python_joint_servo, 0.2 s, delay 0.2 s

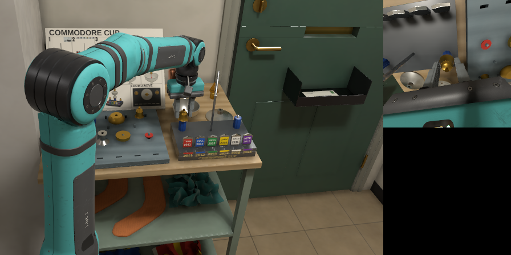R joints 22 1 107 0 72 -42, 610 -217 882, 0 0 -100, -35 94 0, 34. Camera -502 -244 1590, 82 0 -57, 5 -100 8
arm.servo_j([0.376, 0.011, 1.872, 0.000, 1.255, -0.730])
arm.gripper.move(0.034)

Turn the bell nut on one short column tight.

arm.servo_j([0.378, 0.010, 1.875, 0.003, 1.251, -0.971])
arm.gripper.move(0.027)
